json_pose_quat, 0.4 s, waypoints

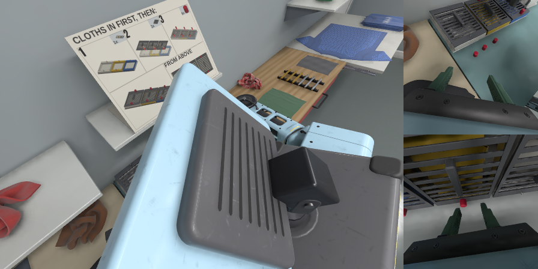R 681 -136 104, 67 -1 -74, 0 100 -1, 45. L 425 213 154, 40 -53 -75, -79 -61 1, 79. Base. Camera 130 160 821, 44 -48 -76, -80 -59 -9
{"right": {"position": [0.681, -0.136, 0.104], "rotation": [0.361, -0.001, 0.932, -0.004], "gripper": 0.045}, "left": {"position": [0.425, 0.213, 0.154], "rotation": [0.159, 0.841, -0.411, 0.315], "gripper": 0.079}, "base": [0.000, 0.000, 0.000]}

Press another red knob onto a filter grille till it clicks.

{"right": {"position": [0.543, -0.068, 0.089], "rotation": [0.360, -0.035, 0.932, 0.008], "gripper": 0.048}}
